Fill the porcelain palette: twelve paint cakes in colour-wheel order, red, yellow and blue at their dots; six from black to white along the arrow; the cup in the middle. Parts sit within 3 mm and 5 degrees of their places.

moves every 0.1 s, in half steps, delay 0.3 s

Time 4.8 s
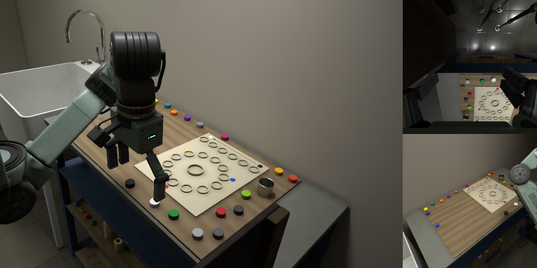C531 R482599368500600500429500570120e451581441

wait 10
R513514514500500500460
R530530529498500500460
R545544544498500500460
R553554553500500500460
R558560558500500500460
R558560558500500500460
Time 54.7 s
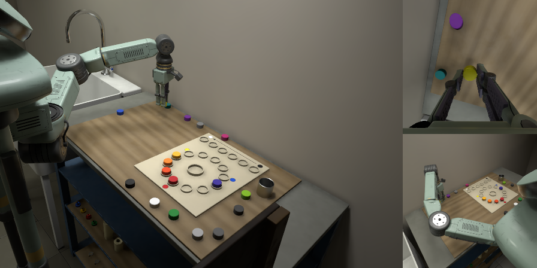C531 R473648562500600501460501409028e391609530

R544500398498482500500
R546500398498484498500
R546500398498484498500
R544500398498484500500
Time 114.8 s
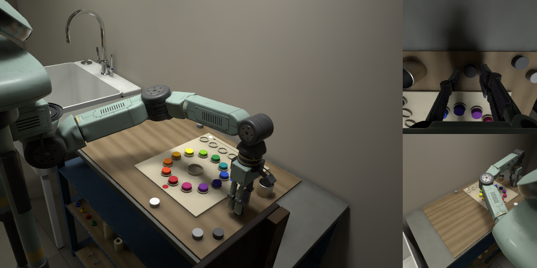C531 R546658423500600500430500429043e477611480

hold
hold
hold
hold
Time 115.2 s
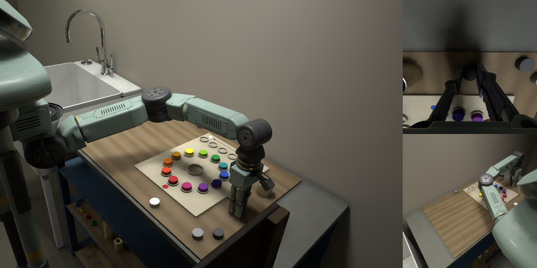C531 R546661423500600500430500429029e477613481

R501478504500500502492
R503454514
R505444540
R511448571500498500500
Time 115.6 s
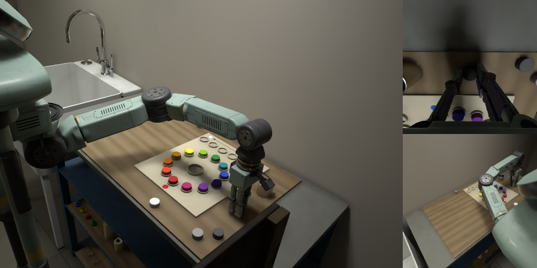C531 R546660423500600500430500429028e478613481

R515466593500496500500
R515484599500496500500
R515496601500496500500
R515500603500496500500
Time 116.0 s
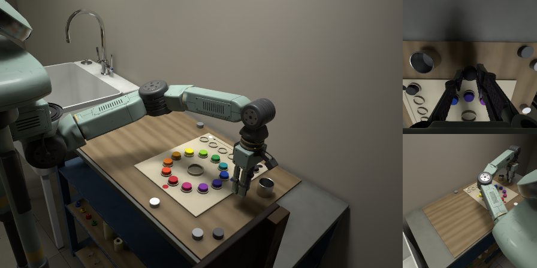C531 R547649434499600500431499428028e475608483

R516500605502494500500
R516502605
R517506599500496500500
R516512597500496500500
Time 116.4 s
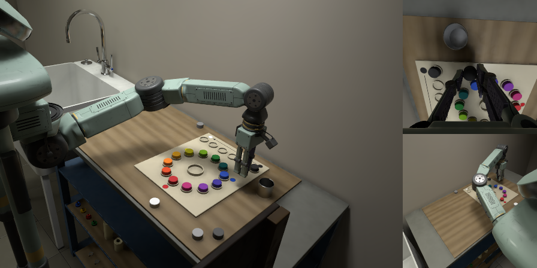C531 R551648456499600499433499426028e471608491

R513516581502496498500
R508514553
R503508528502498500500
hold
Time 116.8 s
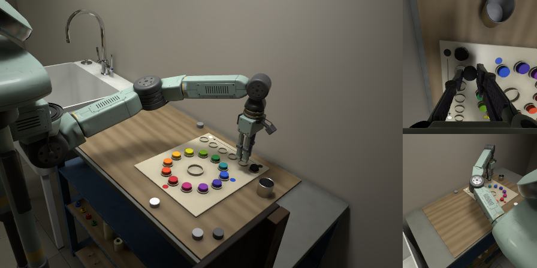C531 R554650478499600499436499423028e468610495

hold
hold
R502516498
R501530496
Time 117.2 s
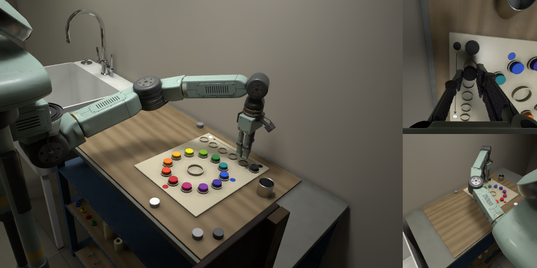C531 R555651483500600500437500423028e468611497

R502532498
R500522500
R500516500
R500512500
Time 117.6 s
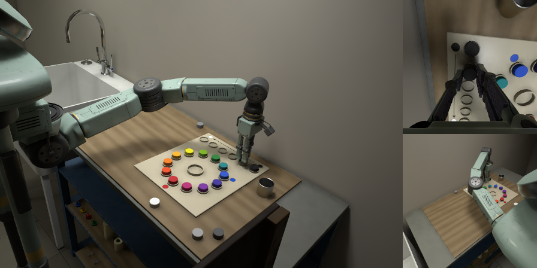C531 R555656483500600500437500423028e468612497

R500508500
hold
hold
R500502500500500500510
